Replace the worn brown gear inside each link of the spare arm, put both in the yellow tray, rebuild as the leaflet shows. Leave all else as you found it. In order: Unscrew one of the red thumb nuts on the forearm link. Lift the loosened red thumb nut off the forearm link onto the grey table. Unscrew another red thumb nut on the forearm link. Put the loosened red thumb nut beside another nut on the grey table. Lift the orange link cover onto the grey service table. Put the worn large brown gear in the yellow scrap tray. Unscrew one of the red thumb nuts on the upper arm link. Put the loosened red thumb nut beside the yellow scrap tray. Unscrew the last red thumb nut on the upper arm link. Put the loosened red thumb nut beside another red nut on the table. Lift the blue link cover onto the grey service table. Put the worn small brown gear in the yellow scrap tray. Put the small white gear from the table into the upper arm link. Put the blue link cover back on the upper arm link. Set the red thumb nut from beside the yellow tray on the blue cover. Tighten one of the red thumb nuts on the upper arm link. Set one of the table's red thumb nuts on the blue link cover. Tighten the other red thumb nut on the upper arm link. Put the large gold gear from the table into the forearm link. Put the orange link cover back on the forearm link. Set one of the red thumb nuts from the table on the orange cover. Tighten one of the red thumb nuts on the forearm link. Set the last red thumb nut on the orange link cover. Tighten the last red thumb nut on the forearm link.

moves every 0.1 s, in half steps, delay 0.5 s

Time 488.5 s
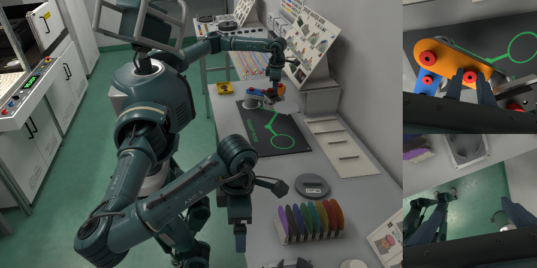C537 R508646354500600500497500400110e442620332 L568672550500600500473500404024e501621585

L500500500500406500500
L500500500500404500500
L500500500499402501500
L500500500499404501500e499494501
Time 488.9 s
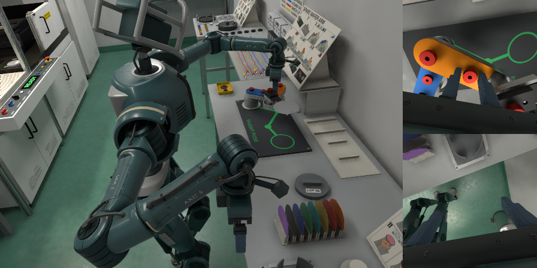C537 R508646354500600500497500400110e442620332 L568672550500600500474500403031e501621585

L500500500500404500500
L500500500500404500500
L500500500500404500500
L501500501500404500500
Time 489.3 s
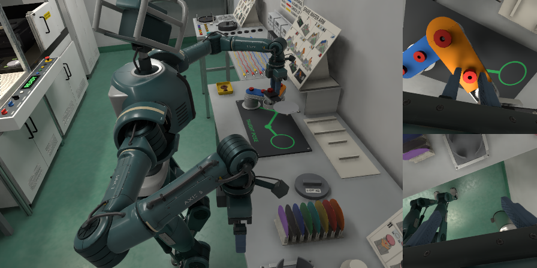C537 R508646354500600500497500400110e442620332 L568672550500600500536500407031e501622585

L500500500500404500500
L500500500499404501500
L500500500499402501500
L500500500500410500500
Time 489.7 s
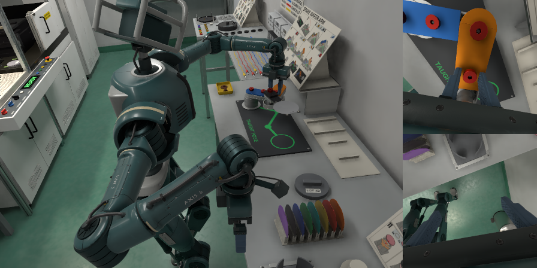C537 R508646354500600500497500400110e442620332 L568672550500600500588500453031e501621585

L500500500500444500500
L500500500500478500500
hold
L500500500500500500479
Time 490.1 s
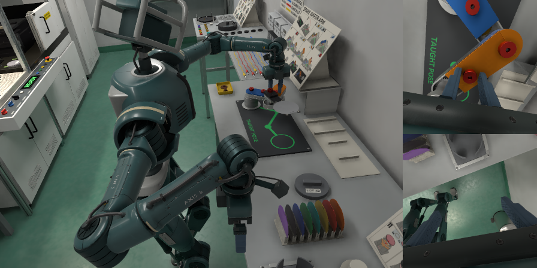C537 R508646354500600500497500400110e442620332 L568672550500600500599500513031e501622585

hold
hold
hold
hold
